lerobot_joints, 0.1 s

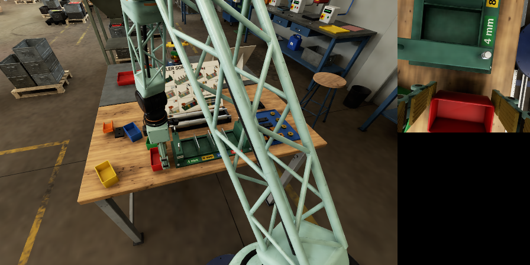R joints -21 37 125 -2 17 -66, 608 215 53, 2 0 -100, -100 2 -2, 108. Torso joints 166. Base. Head -15 45. Camera 58 189 738, 68 -18 -71, -26 -97 0
{"j1.pos": -20.7, "j2.pos": 37.0, "j3.pos": 125.5, "j4.pos": -2.1, "j5.pos": 16.6, "j6.pos": -66.2, "grip.pos": 62, "t1.pos": 166.2, "forward.pos": 0.0, "left.pos": 0.0, "turn_left.pos": 0.0, "pan.pos": -14.9, "tilt.pos": 45.0}

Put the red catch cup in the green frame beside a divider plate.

{"j1.pos": -20.7, "j2.pos": 33.3, "j3.pos": 124.7, "j4.pos": -1.5, "j5.pos": 21.1, "j6.pos": -66.8, "grip.pos": 56, "t1.pos": 166.3, "forward.pos": 0.0, "left.pos": 0.0, "turn_left.pos": 0.0, "pan.pos": -15.0, "tilt.pos": 45.0}
